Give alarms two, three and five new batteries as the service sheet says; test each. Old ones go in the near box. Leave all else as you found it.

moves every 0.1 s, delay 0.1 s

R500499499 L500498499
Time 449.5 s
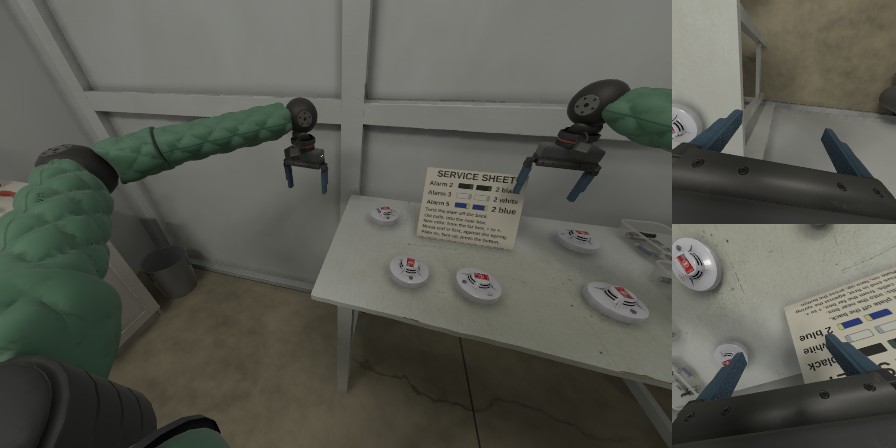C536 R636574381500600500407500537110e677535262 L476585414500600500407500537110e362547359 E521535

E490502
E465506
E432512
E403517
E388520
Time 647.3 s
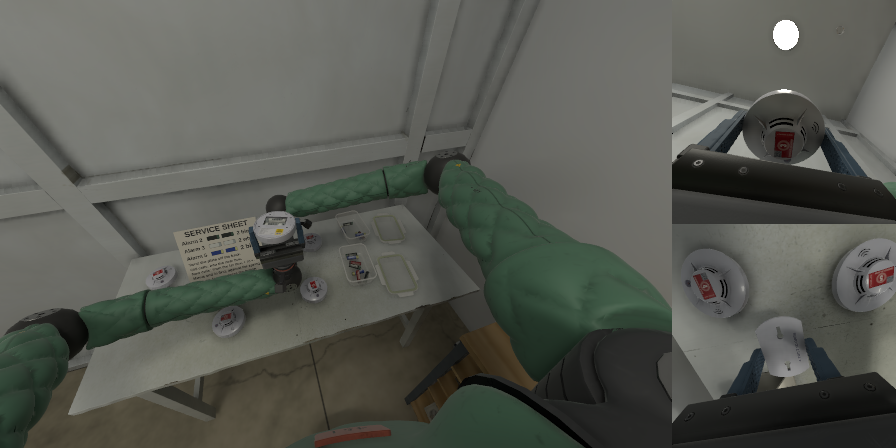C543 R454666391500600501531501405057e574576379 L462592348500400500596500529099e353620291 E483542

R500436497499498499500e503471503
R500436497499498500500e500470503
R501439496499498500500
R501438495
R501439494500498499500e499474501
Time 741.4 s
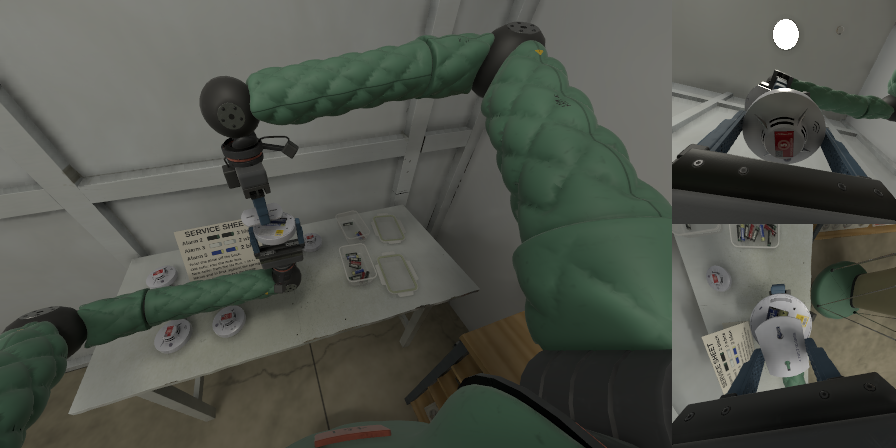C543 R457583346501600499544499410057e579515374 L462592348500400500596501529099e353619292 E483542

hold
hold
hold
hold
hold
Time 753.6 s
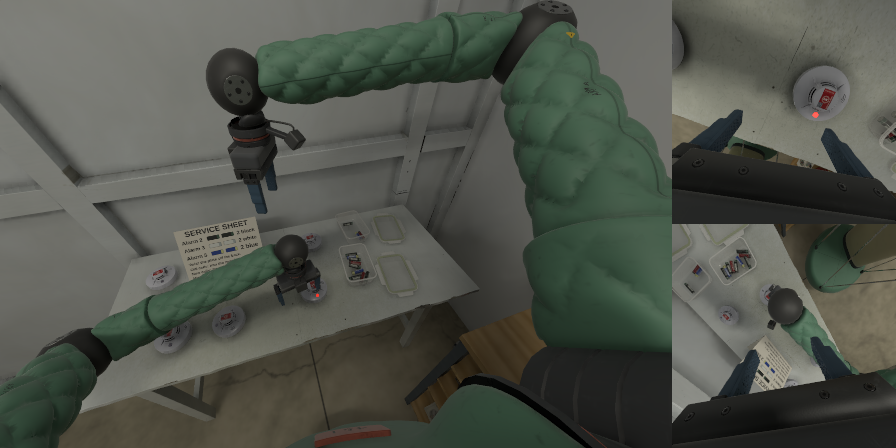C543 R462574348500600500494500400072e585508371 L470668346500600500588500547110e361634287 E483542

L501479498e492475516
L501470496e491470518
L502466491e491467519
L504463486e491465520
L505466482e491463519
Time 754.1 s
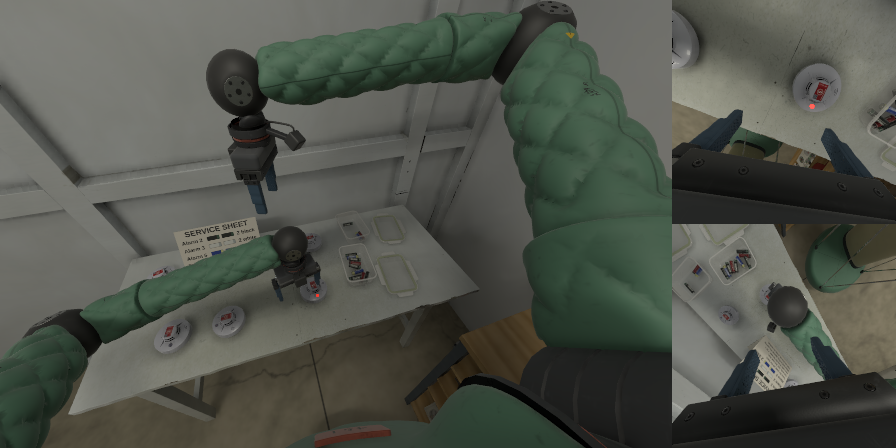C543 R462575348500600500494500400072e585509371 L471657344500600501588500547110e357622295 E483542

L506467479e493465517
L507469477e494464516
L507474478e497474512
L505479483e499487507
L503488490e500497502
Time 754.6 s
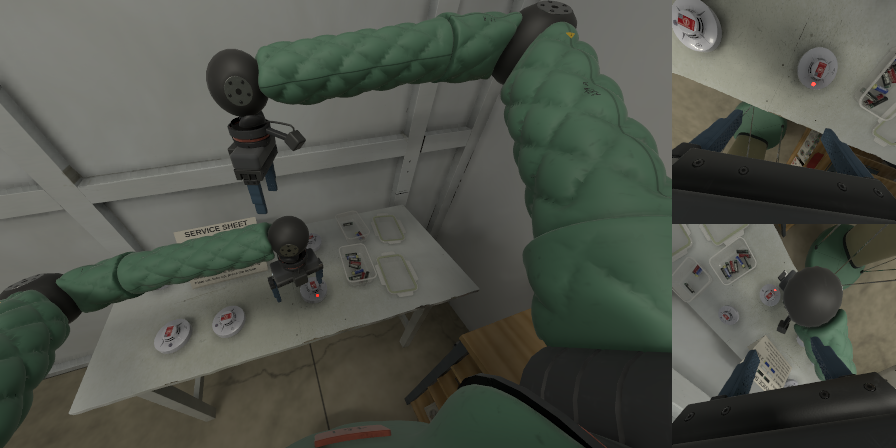C543 R462575348500600500494500400072e585508371 L474641334500600501588499547110e354604304 E483542

hold
hold
hold
hold
hold
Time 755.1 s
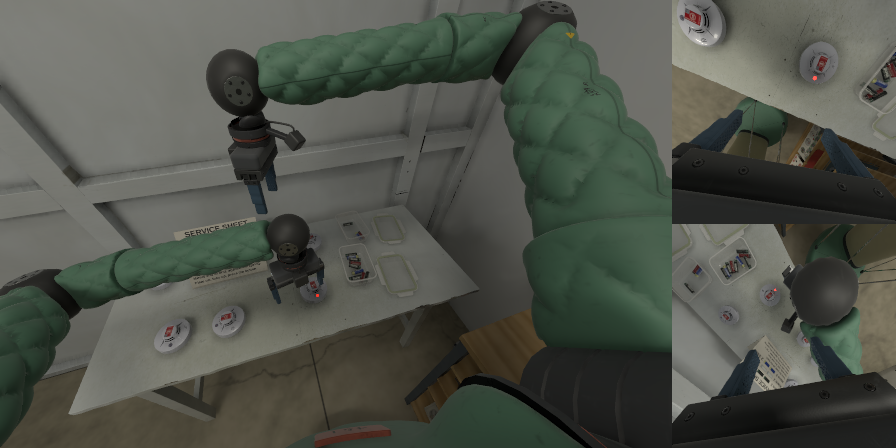C543 R462575348500600500494500400072e585509371 L475638331500600500588500547110e354603304 E483542

hold
hold
hold
hold
hold
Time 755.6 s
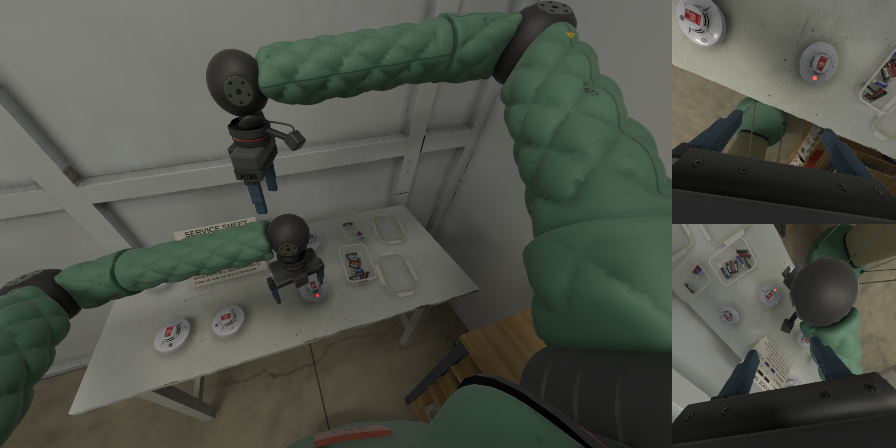C543 R462575348500600500494500400072e585508371 L475638331500600500588500547110e354603304 E483542

hold
hold
hold
hold
hold
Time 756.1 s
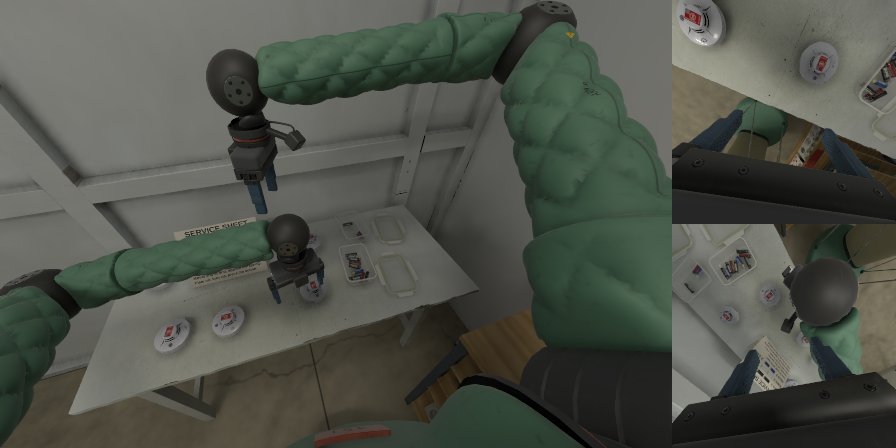C543 R462575348500600500494500400072e585508371 L475638331500600500588500547110e354603304 E483542

done
